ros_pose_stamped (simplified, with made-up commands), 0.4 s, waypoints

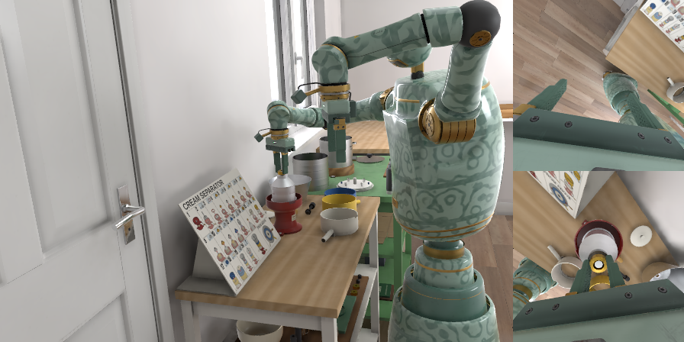R 497 -265 230, 0 0 -100, 63 -78 0, 28. L 390 381 424, 0 0 -100, 0 -100 0, 110. Base. Camera 554 1473 662, 2 -97 -24, -100 0 -8
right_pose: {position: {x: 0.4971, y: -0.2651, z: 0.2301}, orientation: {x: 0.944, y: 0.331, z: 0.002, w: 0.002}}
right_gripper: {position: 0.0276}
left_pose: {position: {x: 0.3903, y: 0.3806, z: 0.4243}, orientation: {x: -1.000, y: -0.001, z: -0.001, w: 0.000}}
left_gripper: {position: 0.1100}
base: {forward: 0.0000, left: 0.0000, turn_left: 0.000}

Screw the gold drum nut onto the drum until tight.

right_pose: {position: {x: 0.4968, y: -0.2652, z: 0.2286}, orientation: {x: 0.944, y: 0.331, z: 0.003, w: -0.003}}
right_gripper: {position: 0.0426}
left_pose: {position: {x: 0.3904, y: 0.3804, z: 0.4242}, orientation: {x: -1.000, y: -0.001, z: -0.001, w: 0.000}}
base: {forward: 0.0000, left: -0.0001, turn_left: 0.000}
